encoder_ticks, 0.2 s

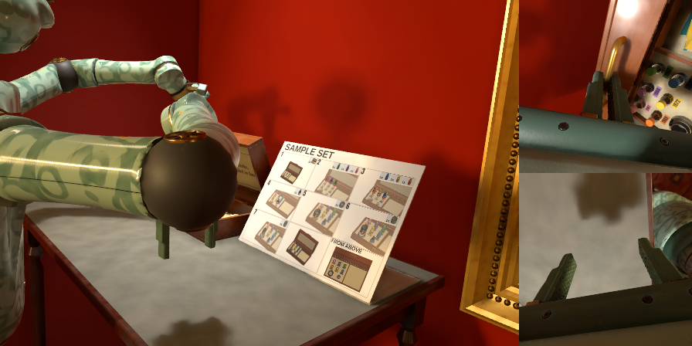R joints 105 65 -83 135 -123 118 -65, 383 -254 938, 0 0 -100, -100 -9 0, 79. L joints 132 43 -110 85 -124 73 -58, 710 287 1088, 70 7 -71, -71 -6 -70, 8. Torso joints 226. Base. Camera 86 -869 1200, 57 80 -19, 82 -57 5
3247,2790,1106,3582,653,3394,1306,79,3551,2533,798,3016,640,2879,1388,8,226,0,0,2048

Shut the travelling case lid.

3252,2791,1108,3583,654,3398,1305,79,3595,2566,764,3099,671,2911,1409,5,224,0,0,2048
